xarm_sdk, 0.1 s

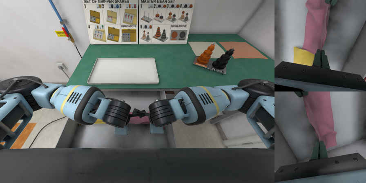R 354 -79 758, 17 -1 -99, 98 -2 17, 2. L 349 59 760, 16 -1 -99, -99 2 -16, 2. Base. Head 0 54. Camera 207 0 1238, 58 0 -81, 0 -100 0
right.set_servo_cartesian([353.9, -79.2, 758.4, 170.1, 0.2, 88.6])
right.set_gripper_position(15)
left.set_servo_cartesian([349.2, 58.9, 760.1, -170.7, -0.5, -91.4])
left.set_gripper_position(16)
base.move(0.0, 0.0, 0.0)
head.move(-0.1, 54.4)

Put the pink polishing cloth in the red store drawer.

right.set_servo_cartesian([350.3, -78.7, 756.5, 170.3, 0.2, 88.5])
right.set_gripper_position(0)
left.set_servo_cartesian([345.1, 59.4, 757.4, -171.1, -0.5, -91.4])
left.set_gripper_position(0)
base.move(0.1, -0.3, 0.0)
